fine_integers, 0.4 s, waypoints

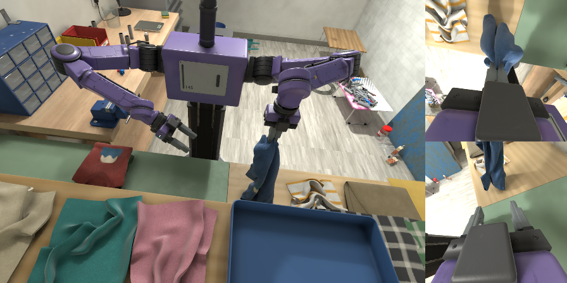R 380 -16 1037, 15 84 -52, 98 -20 -4, 61. L 410 271 1150, 0 0 -100, 0 -100 0, 5. Base. Camera 913 91 1686, -65 -2 -76, -11 99 6
37990,-1606,103736,-17950,-14246,-9640,6065,41037,27066,114991,-31408,-25,-76,513,0,0,0

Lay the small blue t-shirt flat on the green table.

37628,-3346,107504,-16113,-13502,-11356,6065,40234,20886,127155,-31418,-24,-59,448,0,-1,3
